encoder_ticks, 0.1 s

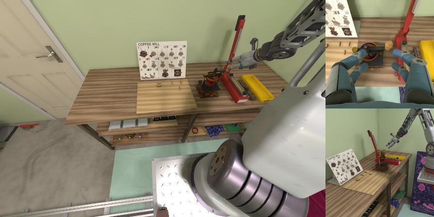R joints 39 28 113 -100 -26 158, 748 -316 290, 67 2 -75, 2 -100 0, 59, tips 19 -38 147, 18 37 147, -18 37 146, -18 -38 146. Torso joints 550. Base. Head -6 54. Camera 195 183 672, 58 -6 -81, -10 -99 0
2497,2370,3333,914,1750,3846,59,19,-38,147,18,37,147,-18,37,146,-18,-38,146,550,0,0,2048,1982,2667

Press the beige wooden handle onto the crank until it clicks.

done
